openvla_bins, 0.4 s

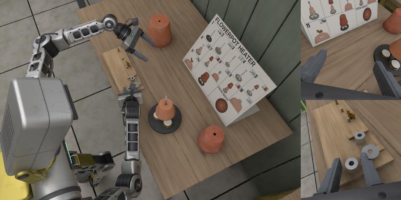R -104 -54 1196, -14 -52 85, 98 -17 5, 34. L -6 -220 1090, 78 50 36, -35 84 -40, 83. Base. Camera 1079, -3 -44 -90

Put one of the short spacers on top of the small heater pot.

128 129 130 128 128 128 79 128 128 128 128 128 128 193 128 128 128
